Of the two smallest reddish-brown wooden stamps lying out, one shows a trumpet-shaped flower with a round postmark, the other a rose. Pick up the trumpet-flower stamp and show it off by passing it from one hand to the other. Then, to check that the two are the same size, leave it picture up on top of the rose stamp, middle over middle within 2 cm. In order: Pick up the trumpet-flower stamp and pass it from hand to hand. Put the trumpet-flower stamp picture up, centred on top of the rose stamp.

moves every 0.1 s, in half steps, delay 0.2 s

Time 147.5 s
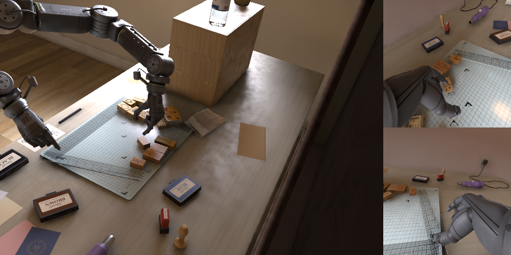C536 R426674451542586530559500419037t513505605i513574606m505537563r492534555l482533550e344631401 L484681490448585498441466573037t512495604i513427605m505463563r492466556l482467551e439625559

L497524501
L497520501501500498500
hold
L496506500
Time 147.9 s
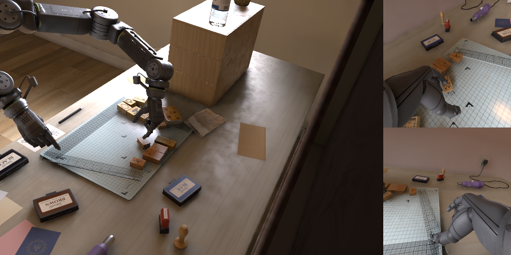C536 R426674451542586530559500419037t513505605i513574606m505537563r492534555l482533550e344631401 L484685490448585497441466573037t512495604i513427605m505463563r492466556l482467551e439627558

L488502497i500499500
L478502495
L464502488
L448502483
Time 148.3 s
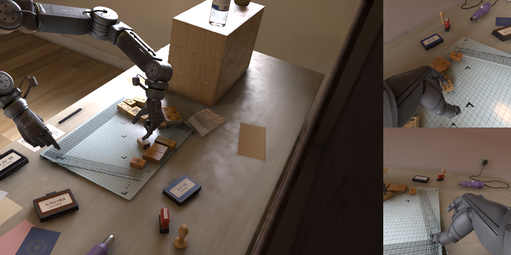C536 R426674451542586530559500419037t513505605i513574606m505537563r492534555l482533550e344631401 L484685490448586497440467573037t512495604i513427605m505463563r492466556l482467551e439627558

L434502477
L425504473i499498500
L421500471i499499500
L419496470i499500500
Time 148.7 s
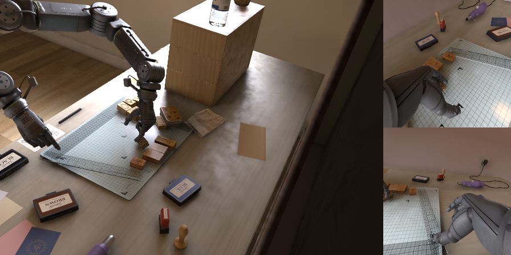C536 R426674451542586530559500419037t513505605i513574606m505537563r492534555l482533550e344631401 L476686487449586497440466573037t512495604i513426605m505463563r492466556l482467551e439624560

L415498469i500501500
L417498470
L418498468
L418498468
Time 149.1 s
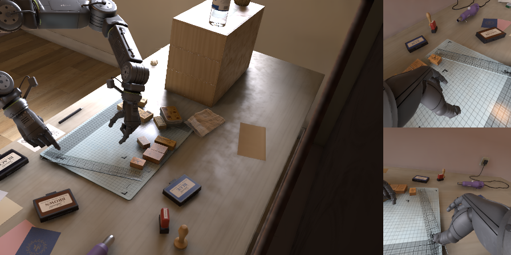C536 R426674451542586530559500419037t513505605i513574606m505537563r492534555l482533550e344631401 L464686482449586497440466573037t512495604i512426605m505463563r492466556l482467551e438621563

L418498468
L417498470
L417498470
L419498470
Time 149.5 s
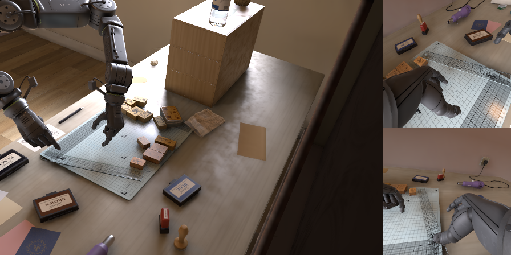C536 R426674451542586530559500419037t513505605i513574606m505537563r492534555l482533550e344631401 L452686477448586498440466573037t512495604i512426605m505463563r492466556l482467551e437620563

L425498471
L436498476
L452498481
R499498502 L464494486
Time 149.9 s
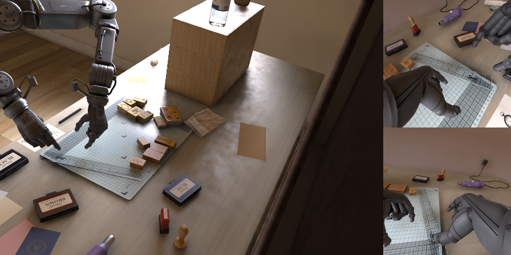C536 R426674451542586530559500419037t513505605i513574606m505537563r492534555l482533550e344631401 L440686472448586497440466573037t512495604i512426605m505463563r492466556l482467551e438621563

R510502511e513490510 L480478491
R523506523e528490526 L491456490
R538516539 L511428481491500500500
R550526549 L525406468483500499500
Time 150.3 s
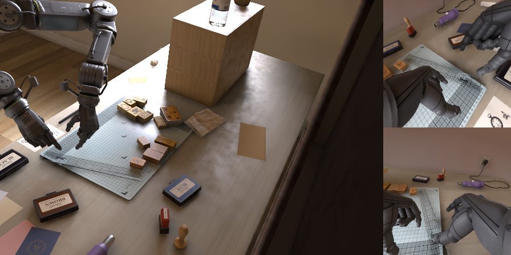C536 R427675452542586530559500419037t513505605i513574606m505537563r492534555l482533550e344631401 L435685469448586497441466573037t512495604i512426605m505463563r492466556l482467551e438623562

R550536551e539536559 L542398451475500498500
R542542543e529552557 L551400440471500496500
R528540530e515558544 L553412436473500497500
R516534518500498500500e506550531 L548424442475500498500
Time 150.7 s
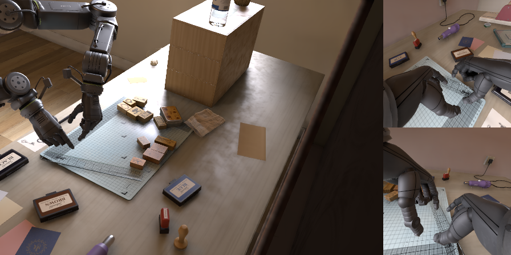C536 R435679459541586530559500419037t513505605i513574606m505537563r492534555l482533550e351632409 L440671464449585490440473576037t512495604i512426605m505463563r492466556l482467551e438622561

R507522510 L536438455481500498500
L524454467486500498500
R498504504 L513470482490500498500
hold
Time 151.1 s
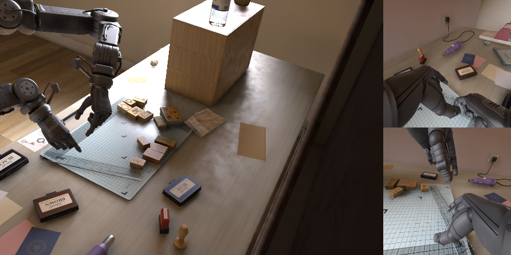C536 R438684462541586531560500420037t513505605i513574606m505537563r492534555l482533550e352640414 L447660455450584480440484578037t512495604i512426605m505463563r492466556l482467551e440627557

hold
L498496499
hold
hold
R490486493 L511502514502500501500
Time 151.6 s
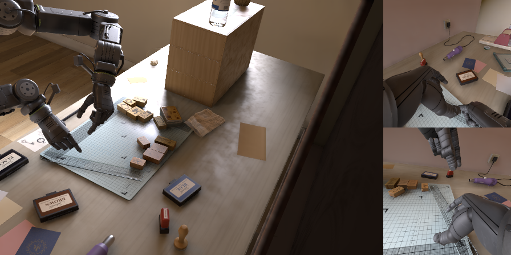C536 R438685463541586531560500420037t513505605i513574606m505537563r492534555l482533550e352640414 L449657453451584477440487579037t512495604i512426605m505463563r492466556l482467551e441628555

R482474486 L528506530506500501500
R467462472 L553512554510500502500
R452456461 L570516573513500501500
R448458455 L583522585514500502500
R450464456e466470450 L586528591515500500500
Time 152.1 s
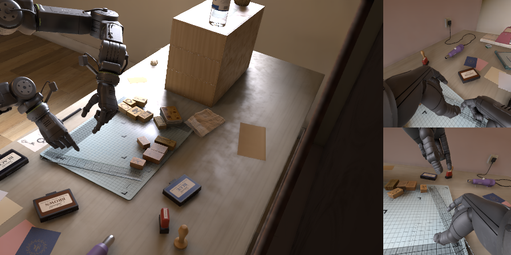C536 R436682461541586531560500420037t513505605i513574606m505537563r492534555l482533550e351639412 L453658457450584479440484579037t512495604i512426605m505463563r492466556l482467551e440626557

R460472462e471464456 L586536591517500501500
R468478473e481466470 L586542591517500501500
Re490474483 L584552588517500501500
R489492491 L579560583517500501500
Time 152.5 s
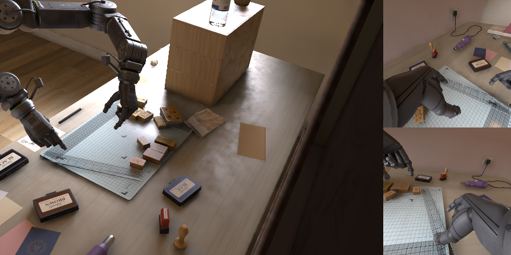C536 R429676454541586531560500420037t513505605i513574606m505537563r492534555l482533550e345635403 L466662471449585485440478577037t512495604i512426605m505463563r492466556l482467551e438620561

L567566571517500501500
L553566559515502500500
L537558540513502501500
L523546528
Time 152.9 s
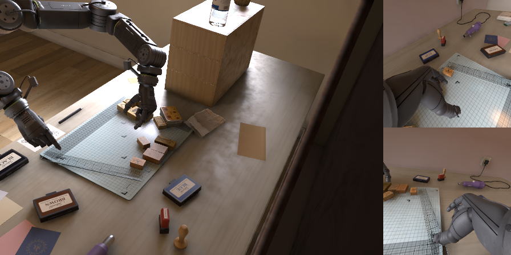C536 R427674452541586531560500420037t513505605i513574606m505537563r492534555l482533550e344631401 L479671484448585492441470575037t512495604i512426605m505463563r492466556l482467551e438622561

L511528516
L503514508503500499500
hold
hold
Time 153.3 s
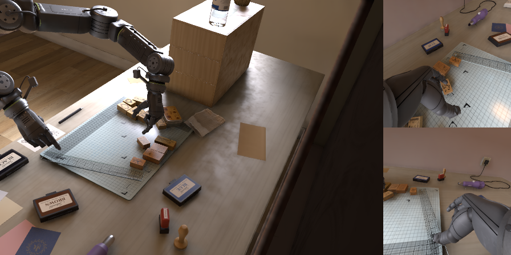C536 R427674451541586531560500420037t513505605i513574606m505537563r492534555l482533550e344631401 L484679490447585497442466574037t512495604i512426605m505463563r492466556l482467551e439626559

R497498501
hold
L497500501
L497508501
L497516501501498498500
L497522501
